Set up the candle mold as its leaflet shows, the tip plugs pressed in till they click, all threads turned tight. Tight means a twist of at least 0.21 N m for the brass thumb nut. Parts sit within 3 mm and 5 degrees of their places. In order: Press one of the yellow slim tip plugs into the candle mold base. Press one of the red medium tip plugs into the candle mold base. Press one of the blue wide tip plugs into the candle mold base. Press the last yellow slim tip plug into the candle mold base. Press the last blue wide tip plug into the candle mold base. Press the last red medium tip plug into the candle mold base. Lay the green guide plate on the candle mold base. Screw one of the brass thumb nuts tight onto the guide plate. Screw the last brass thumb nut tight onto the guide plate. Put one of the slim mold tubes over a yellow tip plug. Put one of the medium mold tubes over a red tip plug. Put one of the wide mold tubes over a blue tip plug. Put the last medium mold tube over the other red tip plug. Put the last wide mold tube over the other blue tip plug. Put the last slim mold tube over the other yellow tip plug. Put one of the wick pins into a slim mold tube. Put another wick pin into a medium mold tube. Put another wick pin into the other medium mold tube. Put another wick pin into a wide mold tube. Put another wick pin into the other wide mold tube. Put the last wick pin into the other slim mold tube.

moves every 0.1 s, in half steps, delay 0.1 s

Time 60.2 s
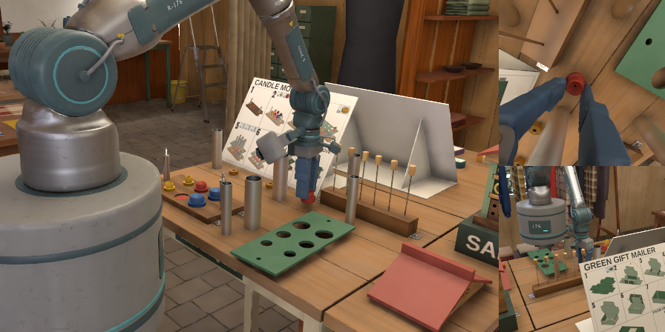C520 R537618541500600500448500414027e493482497

R470398500
R450406499
R433422500
R414446501
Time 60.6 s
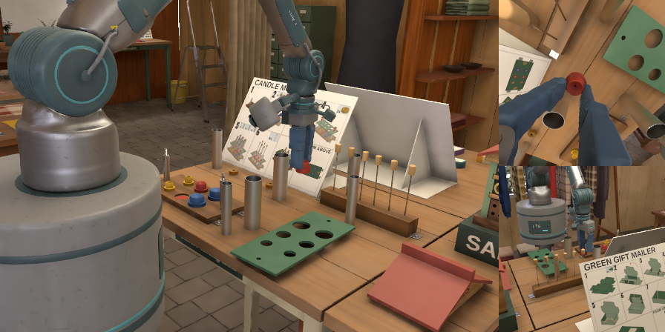C520 R529600542501600500448500414027e482466492

R401470502
R394492501
R390506501
R390514501
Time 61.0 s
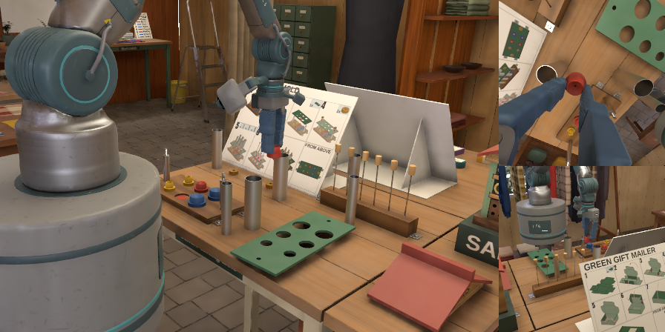C520 R508596542501600500448500414027e470458492

R390516502
R390520502
R392522500
R394528501
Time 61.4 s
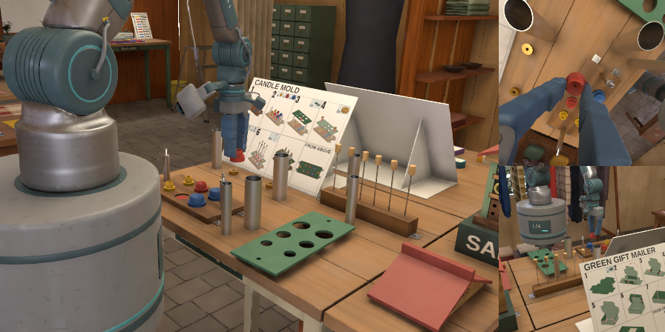C520 R482601543501600499448500414027e459456496

R397534502
R400546500
R411554500
R433562500
